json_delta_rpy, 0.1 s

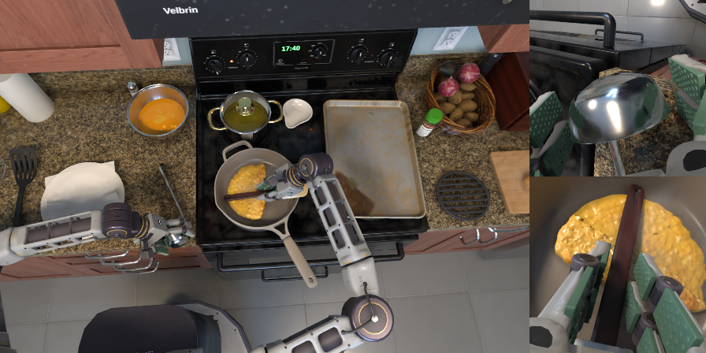R 550 -380 75, 1 57 -82, 100 -1 1, 26. L 425 -95 41, -5 -51 -86, -37 81 -45, 96. Camera 148 -328 1179, 38 -4 -92, -7 -100 2

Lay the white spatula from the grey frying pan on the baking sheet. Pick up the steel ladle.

{"right": {"position": {"x": -0.1, "y": 0.1, "z": 0.5}, "grip": 0.00}, "left": {"position": {"x": -0.3, "y": 0.0, "z": -0.2}, "grip": 0.58}}
